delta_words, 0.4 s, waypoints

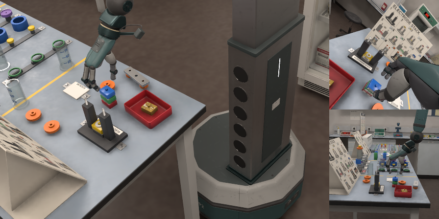R -267 874 1050, 1 100 0, -76 0 -65, 46, tips 15 16 125, 21 77 125, 4 77 125. Base. Camera 1826, -7 69 72, 99 10 0

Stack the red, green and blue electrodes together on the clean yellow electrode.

R down 76 away 2 open 1t500501500i500499500m500501500 B500500500
